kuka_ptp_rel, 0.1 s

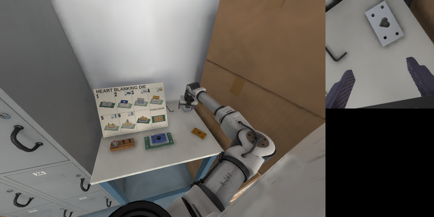R joints 88 94 -90 82 -95 69 30, 719 -477 82, 36 -19 -91, -56 -82 -5, 80. Torso joints 622. Base. Camera 246 -40 575, 69 -36 -63, -47 -89 0

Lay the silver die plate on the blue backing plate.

PTP_REL {A1 -2.48, A2 -1.32, A3 0.94, A4 -6.24, A5 1.52, A6 -1.33, A7 -8.75}
